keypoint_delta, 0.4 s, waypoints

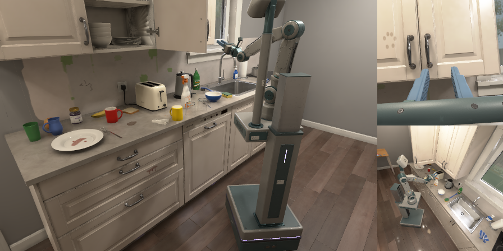R 231 81 1695, -63 -40 66, 72 0 69, 35. Base. Camera 1508, 0 40 91, 100 1 0

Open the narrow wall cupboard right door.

R500500499 B581505580
